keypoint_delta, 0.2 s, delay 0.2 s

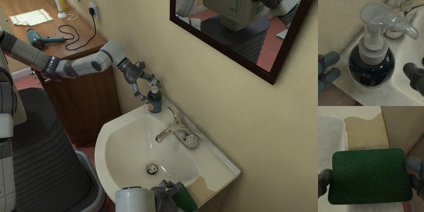R 69 706 262, 56 76 31, 49 0 -87, 91, tips 0 -56 146, 12 51 147, -12 52 147. L -33 641 694, 67 67 -31, -43 0 -91, 81, tips 0 50 146, 12 -47 147, -12 -47 147. Camera 735, 0 72 69, 100 0 0

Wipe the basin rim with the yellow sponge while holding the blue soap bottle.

R500501500508501484491501515t500511501i500488500m500489500 L506508497502499505498499497t500498500i500500500m500501500
